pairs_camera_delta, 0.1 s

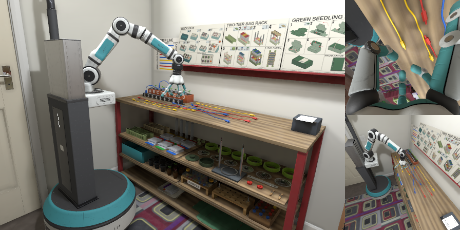R 22 -131 1535, -5 96 29, 84 20 -50, 40, tips 0 -28 133, 113 -37 129, 16 23 132, -17 22 133, -113 -36 129. Base. Camera 1173, 2 -96 -27

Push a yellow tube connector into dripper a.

position x=-2 y=+5 z=+4 rotation rx=+0.4 ry=-0.5 rz=-0.2 grip=+1 thumb thumb_x=+0 thumb_y=+0 thumb_z=+0 index index_x=+0 index_y=+0 index_z=+0 middle middle_x=+0 middle_y=+0 middle_z=+0 ring ring_x=+0 ring_y=+0 ring_z=+0 little little_x=+0 little_y=+0 little_z=+0 | base forward=+0 left=+0 turn_left=+0.0
